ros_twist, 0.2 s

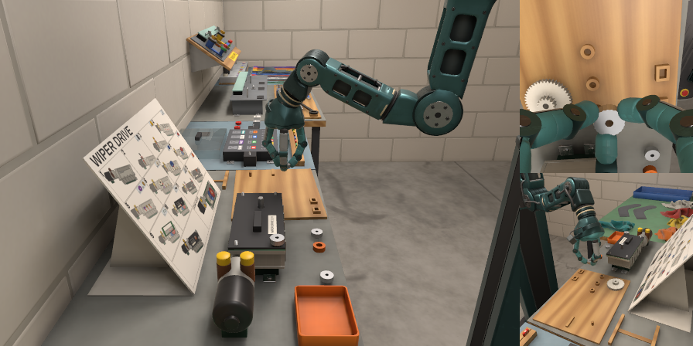R 428 13 968, 0 1 -100, -98 22 0, 19, tips 0 -16 151, 17 10 153, -16 9 152. Base. Camera 124 873 1329, 36 -85 -39, -92 -39 -2

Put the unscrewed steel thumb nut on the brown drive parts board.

twist: {linear: {x: -0.041, y: -0.123, z: -0.153}, angular: {x: 0.00, y: -0.01, z: -0.13}}
gripper: {position: 0.004}
thumb: {thumb_x: 0.000, thumb_y: 0.000, thumb_z: 0.000}
index: {index_x: 0.000, index_y: 0.000, index_z: 0.000}
middle: {middle_x: 0.000, middle_y: 0.000, middle_z: 0.000}
cmd_vel: {linear: {x: 0.000, y: 0.000}, angular: {z: 0.00}}
